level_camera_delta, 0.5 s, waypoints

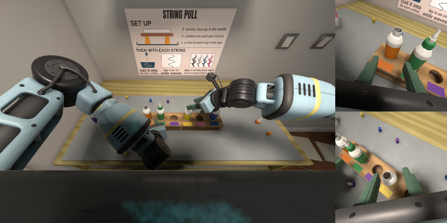R 119 378 359, -50 72 48, 68 -2 74, 46. L -87 438 296, -25 46 85, 96 1 28, 50. Base. Head 0 50. Camera 1407, 0 77 64, 100 0 0

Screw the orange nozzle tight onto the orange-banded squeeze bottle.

R615495501508453457490 L500500500 B500500500
